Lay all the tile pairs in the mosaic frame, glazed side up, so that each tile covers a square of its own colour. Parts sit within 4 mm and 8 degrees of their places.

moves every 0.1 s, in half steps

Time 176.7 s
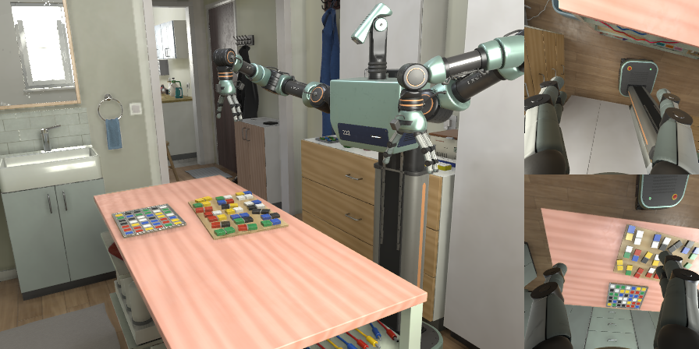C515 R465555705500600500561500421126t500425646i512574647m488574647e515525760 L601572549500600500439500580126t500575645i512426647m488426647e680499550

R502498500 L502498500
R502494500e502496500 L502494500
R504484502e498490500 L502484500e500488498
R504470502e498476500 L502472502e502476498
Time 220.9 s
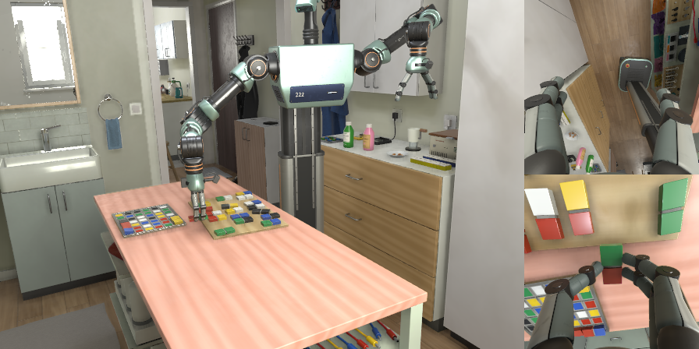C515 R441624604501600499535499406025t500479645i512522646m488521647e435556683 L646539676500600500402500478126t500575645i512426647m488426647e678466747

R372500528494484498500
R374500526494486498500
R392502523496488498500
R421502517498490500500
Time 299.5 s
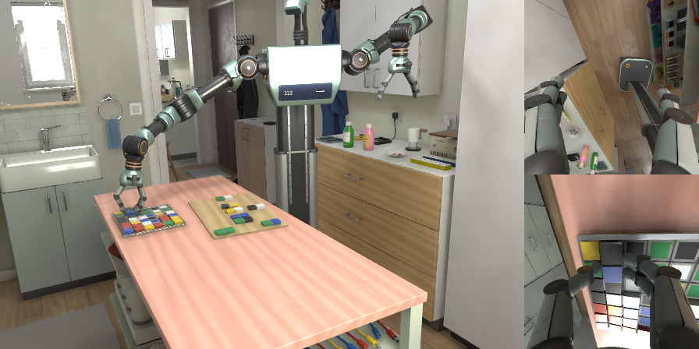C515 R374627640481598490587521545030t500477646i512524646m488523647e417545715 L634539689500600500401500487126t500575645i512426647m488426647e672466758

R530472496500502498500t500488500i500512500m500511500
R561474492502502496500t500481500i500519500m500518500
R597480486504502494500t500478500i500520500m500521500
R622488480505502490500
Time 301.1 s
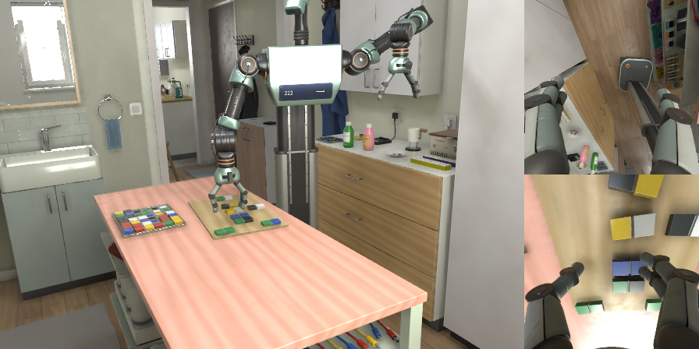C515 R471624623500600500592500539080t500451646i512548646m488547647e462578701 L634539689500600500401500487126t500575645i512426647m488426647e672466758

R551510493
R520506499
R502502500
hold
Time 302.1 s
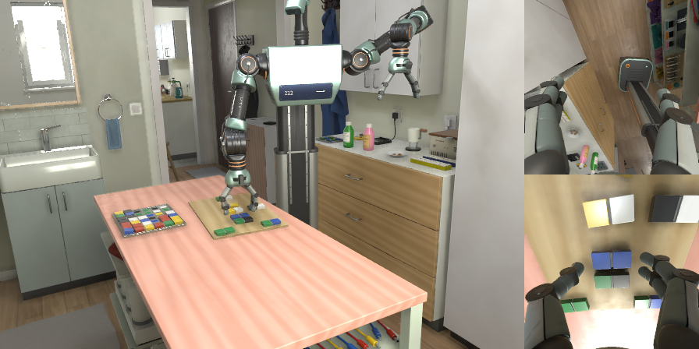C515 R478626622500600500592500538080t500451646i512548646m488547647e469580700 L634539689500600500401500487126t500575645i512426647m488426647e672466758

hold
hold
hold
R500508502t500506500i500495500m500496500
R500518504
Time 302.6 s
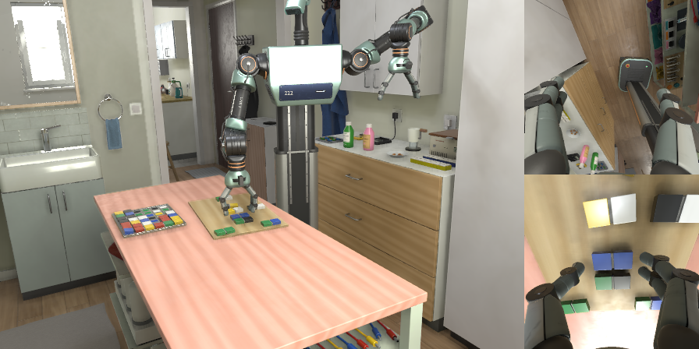C515 R478627621500600500592500538076t500453646i512546646m488546647e469580700 L634539689500600500401500487126t500575645i512426647m488426647e672466758

R500520504i500495500m500496500
R500514502i500495500m500496500
R500506502t500504500i500495500m500496500
Rt500504500i500495500m500495500
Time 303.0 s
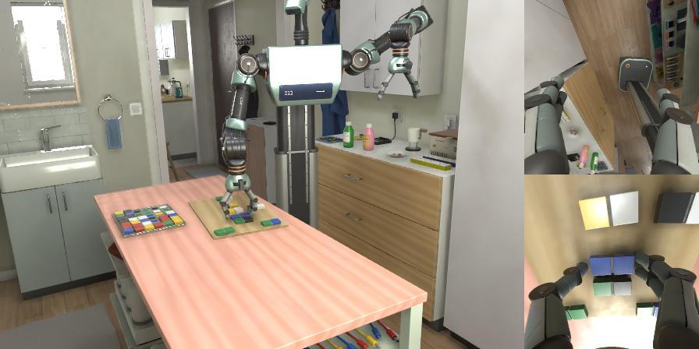C515 R478630622500600500592500538066t500458646i512540646m488541647e469580700 L634539689500600500401500487126t500575645i512426647m488426647e672466758

Rt500504500i500495500m500495500
Rt500505500i500495500m500495500
Rt500500499i500499500m500495500
Rt500501500m500499500
Rt500504499i500497499m500498499
Rt500509499i500494499m500496499
R498492502t500511499i500493500m500494499
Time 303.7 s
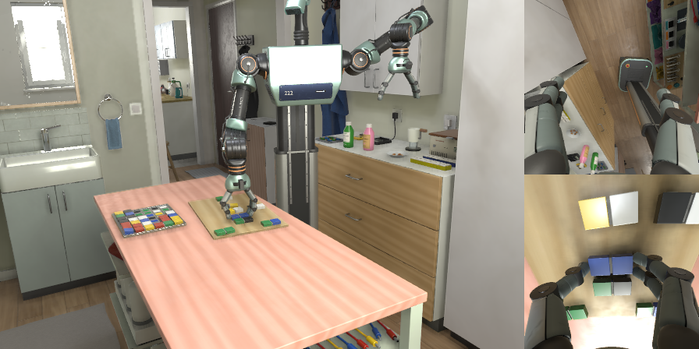C515 R478630622500600500592500538060t500460645i512537646m488538647e469580701 L634539689500600500401500487126t500575645i512426647m488426647e672466758

R498484502t500510499
R494476502498504500500i500492499m500492499
R484472501498510500500
R454474499500526500500
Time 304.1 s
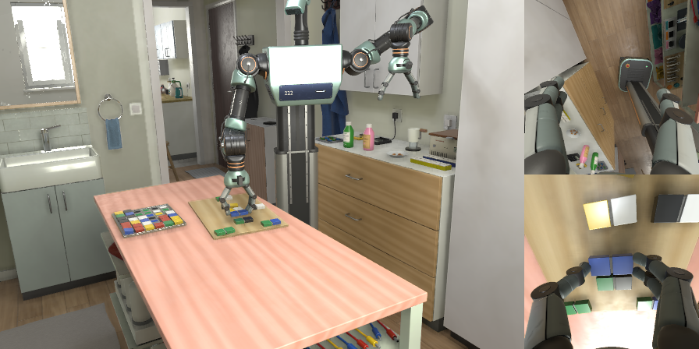C515 R476626622500600499594500535059t500461645i512537647m488537647e467580701 L634539689500600500401500487126t500575645i512426647m488426647e672466758

R422478497500544500500
R390486497500560500500
R374492498500570500500
R364496497500576498500
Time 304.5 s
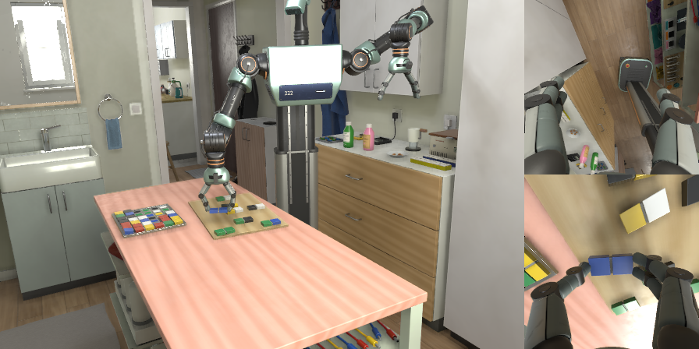C515 R456623621500600500600500496059t500461645i512537646m488537647e451573700 L634539689500600500401500487126t500575645i512426647m488426647e672466758

R364498497498576498500
R366498498492576496500
R370498498490574493500
R368500498491576491500
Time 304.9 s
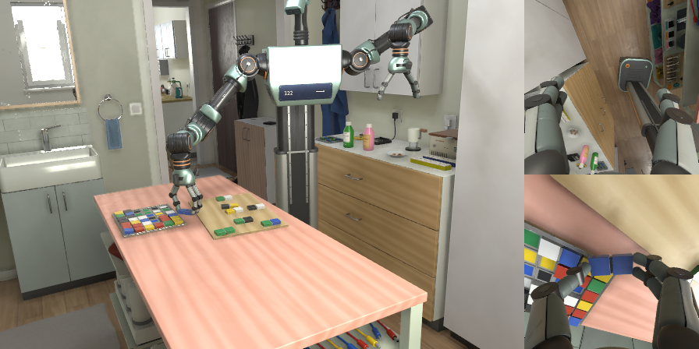C515 R428624620503600496583495444059t500461645i512537646m488537647e435562701 L634539689500600500401500487126t500575645i512426647m488426647e672466758

R374500496491572491500
R392502499493560492500
R420502499496546494500
R454502501498528498500
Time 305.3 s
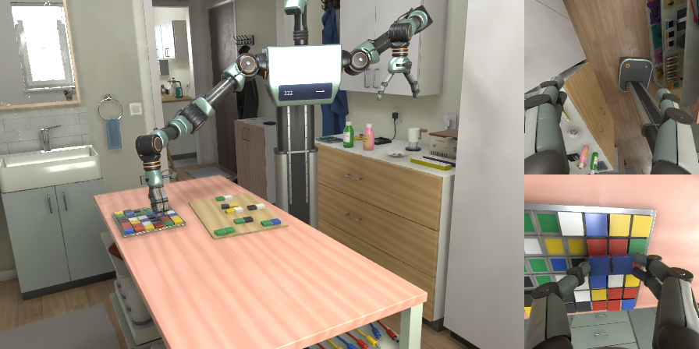C515 R405624619507599490550488414059t500461645i512537646m488537647e429554699 L633539689500600500401500487126t500575645i512426647m488426647e672466758

R482500501
R496498502500502502500
hold
hold
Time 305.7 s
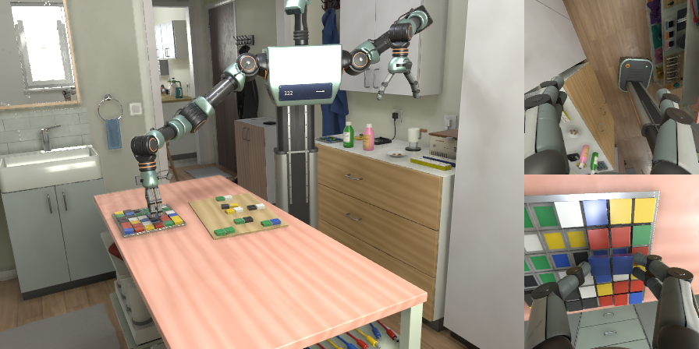C515 R402625618506599489545488412059t500461645i512537646m488537647e429554698 L634539689500600500401500487126t500575645i512426647m488426647e672466758

hold
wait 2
R504496504
hold
R502496502
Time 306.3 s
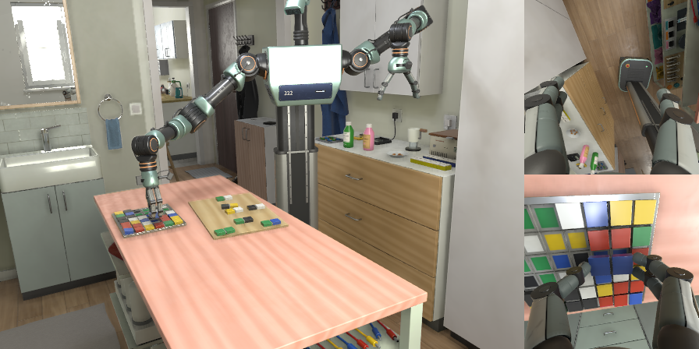C515 R403625619505599489546488412059t500461645i512537646m488537647e429554698 L634539689500600500401500487126t500575645i512426647m488426647e672466758

hold
hold
R502508502
R504518500
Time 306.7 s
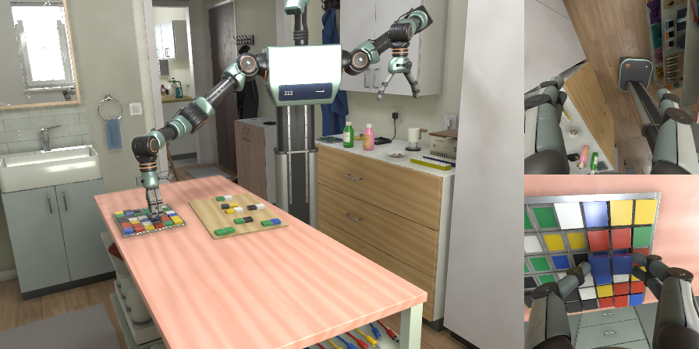C515 R403626619505599489546488412059t500461645i512537646m488537647e429554698 L634539689500600500401500487126t500575645i512426647m488426647e672466758

R504518500
R502512502500502500500
R500506502
R500500502
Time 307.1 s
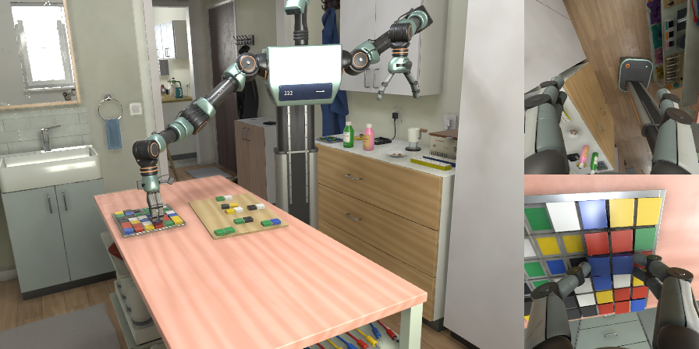C515 R403629618505599489545488411059t500461645i512537646m488537647e431555696 L634539689500600500401500487126t500575645i512426647m488426647e672466758

hold
hold
R500498504t500507499i500494499m500495499
Rt500502500i500498500m500498500
R500496502t500499500i500501500m500501500
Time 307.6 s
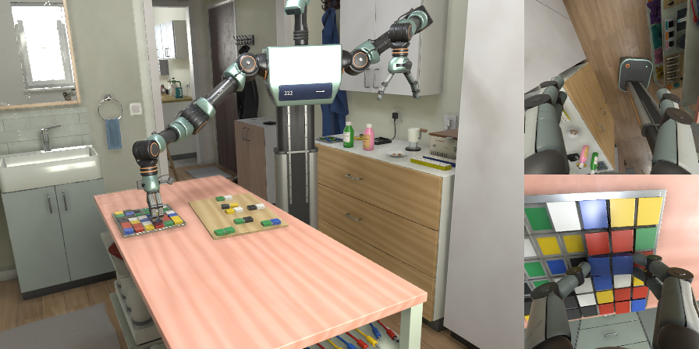C515 R403629618505599489545488411060t500460646i512537646m488538647e431555697 L634539689500600500401500487126t500575645i512426647m488426647e672466758

R500490502t500498500i500502500m500502500
R502480502t500497500i500504500m500504500
R510474503t500496500i500505500m500505500
R534472500t500496500i500505500m500505500
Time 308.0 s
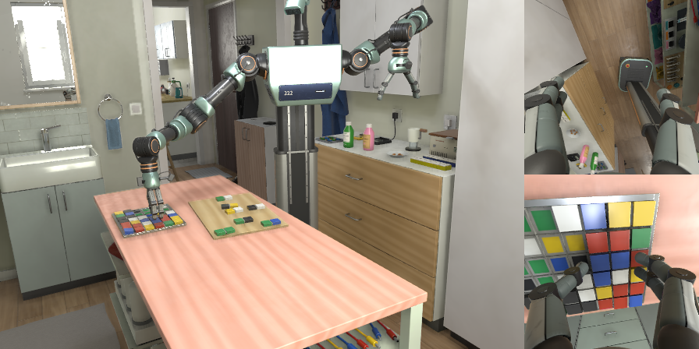C515 R404625618505599489545488411068t500457646i512541647m488542647e430555698 L634539689500600500401500487126t500575645i512426647m488426647e672466758

R564474496502502500500i500504500
R601482492508504503500
R631488488512504505500
R645494487512506505500
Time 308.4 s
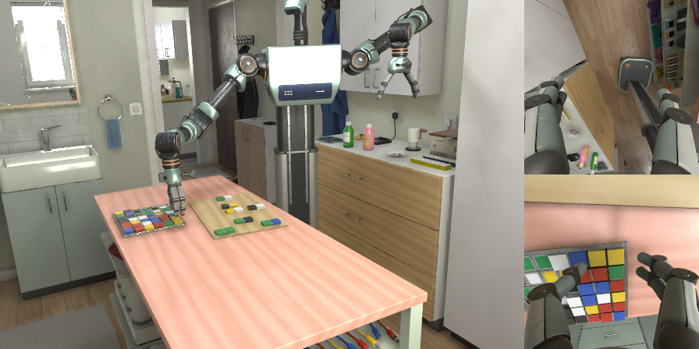C515 R427622616503600495543494410072t500455646i512544647m488544647e434560699 L634539689500600500401500487126t500575645i512426647m488426647e672466758

R645496487512506505500
R645500487508506504500
R645502487504506502500
R649508489502506500500
